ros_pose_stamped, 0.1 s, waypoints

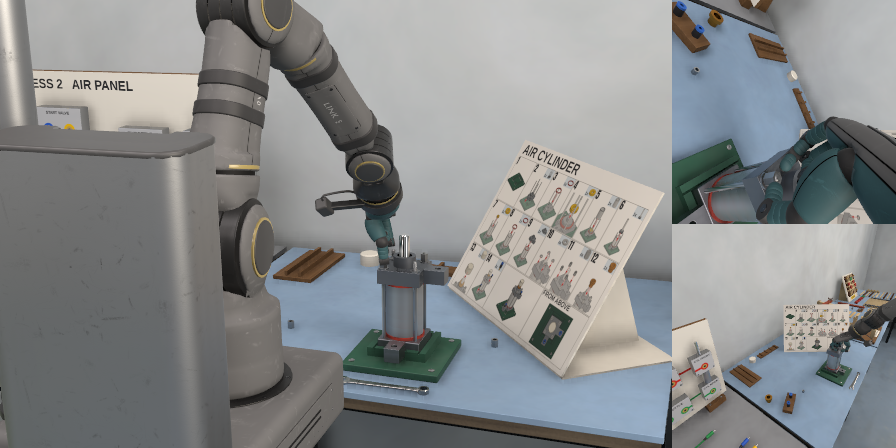R 481 -57 955, 4 -17 -98, 96 29 -1, 9, tips 15 23 91, 15 53 93, 5 37 54. Base. Camera -851 -480 1414, 90 34 -27, 35 -94 -2
pose: {position: {x: 0.4814, y: -0.0567, z: 0.9548}, orientation: {x: 0.592, y: 0.801, z: -0.058, w: 0.067}}
gripper: {position: 0.0088}
thumb: {thumb_x: 0.0155, thumb_y: 0.0235, thumb_z: 0.0908}
index: {index_x: 0.0149, index_y: 0.0527, index_z: 0.0931}
middle: {middle_x: 0.0054, middle_y: 0.0371, middle_z: 0.0545}
base: {forward: 0.0000, left: 0.0000, turn_left: 0.000}

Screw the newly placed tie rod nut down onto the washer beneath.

pose: {position: {x: 0.4794, y: -0.0537, z: 0.9474}, orientation: {x: 0.195, y: 0.977, z: -0.017, w: 0.085}}
gripper: {position: 0.0079}
thumb: {thumb_x: 0.0150, thumb_y: 0.0241, thumb_z: 0.0903}
index: {index_x: 0.0148, index_y: 0.0536, index_z: 0.0918}
middle: {middle_x: 0.0054, middle_y: 0.0370, middle_z: 0.0620}
base: {forward: 0.0000, left: -0.0001, turn_left: 0.000}
